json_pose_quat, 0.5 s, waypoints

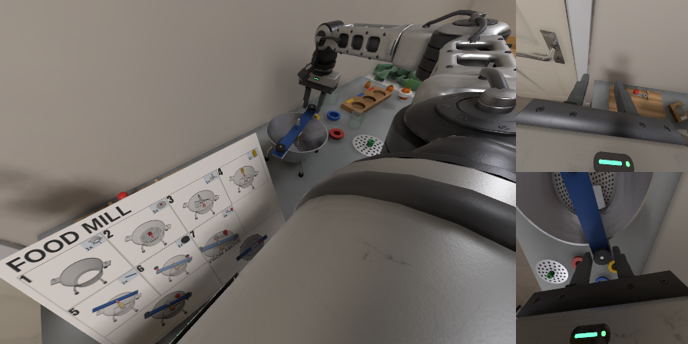R 364 -608 144, 0 0 -100, 99 14 0, 38. L 493 280 328, 80 -17 -58, -21 -98 1, 46. Base. Head -46 52. Camera 92 -54 521, 43 -44 -79, -72 -70 0
{"right": {"position": [0.364, -0.608, 0.144], "rotation": [0.002, -0.656, -0.755, 0.000], "gripper": 0.038}, "left": {"position": [0.493, 0.280, 0.328], "rotation": [0.051, 0.883, -0.091, 0.457], "gripper": 0.046}, "base": [0.000, 0.000, 0.000], "head": [-0.801, 0.909]}

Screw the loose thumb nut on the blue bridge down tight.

{"right": {"position": [0.364, -0.608, 0.145], "rotation": [0.002, -0.657, -0.754, 0.000], "gripper": 0.023}, "left": {"rotation": [0.050, 0.883, -0.091, 0.457]}, "head": [-0.799, 0.908]}
